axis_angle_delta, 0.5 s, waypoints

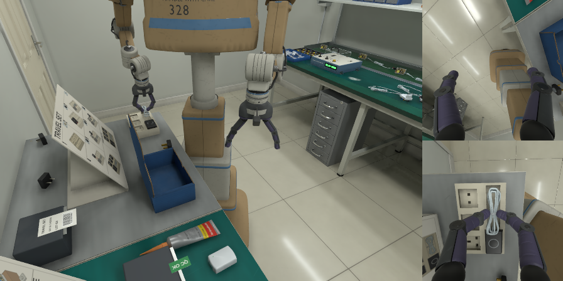R -13 -290 927, -21 -14 -97, -45 89 -3, 10, tips 0 -12 146, 0 14 146. L 406 193 1037, 0 0 -100, 0 -100 0, 126, tips 0 75 146, 0 -74 147. Base. Camera 1044 129 1480, -82 -8 -56, -9 100 -1

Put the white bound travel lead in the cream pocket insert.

right position: -0.6 -0.3 -1.6; rotation: 0.45 0.27 0.85 3.6; gripper: 0.0; thumb: 0.0 0.9 -0.4; index: 0.0 -1.3 -0.5
left position: 0.0 -0.1 0.0
base: 0.0 0.0 0.0
